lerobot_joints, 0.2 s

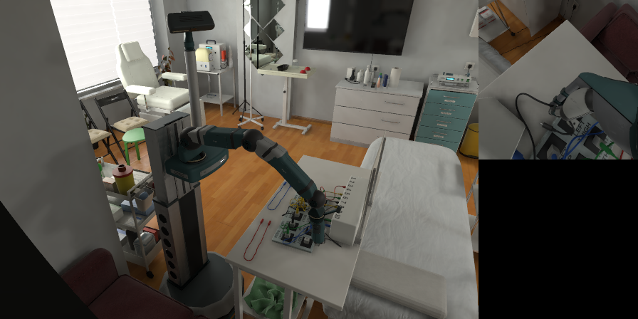R joints -4 73 57 43 86, 728 77 915, 1 60 -80, 18 -79 -59, 0, tips 15 40 125, 21 50 126, 4 49 126. Torso joints 796. Base. Camera 1026 -962 1915, -51 71 -49, 82 57 -3
{"j1.pos": -3.6, "j2.pos": 72.6, "j3.pos": 57.2, "j4.pos": 43.5, "j5.pos": 86.1, "grip.pos": 0, "thumb_x.pos": 15.3, "thumb_y.pos": 39.7, "thumb_z.pos": 124.8, "index_x.pos": 21.2, "index_y.pos": 50.5, "index_z.pos": 125.6, "middle_x.pos": 4.4, "middle_y.pos": 48.8, "middle_z.pos": 125.6, "t1.pos": 795.5, "forward.pos": 0.0, "left.pos": 0.0, "turn_left.pos": 0.0}

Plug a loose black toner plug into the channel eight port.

{"j1.pos": -3.4, "j2.pos": 69.9, "j3.pos": 59.3, "j4.pos": 43.4, "j5.pos": 84.6, "grip.pos": 0, "thumb_x.pos": 15.3, "thumb_y.pos": 45.0, "thumb_z.pos": 124.5, "index_x.pos": 20.9, "index_y.pos": 46.6, "index_z.pos": 124.8, "middle_x.pos": 4.4, "middle_y.pos": 47.0, "middle_z.pos": 125.3, "t1.pos": 795.6, "forward.pos": 0.0, "left.pos": 0.0, "turn_left.pos": 0.0}
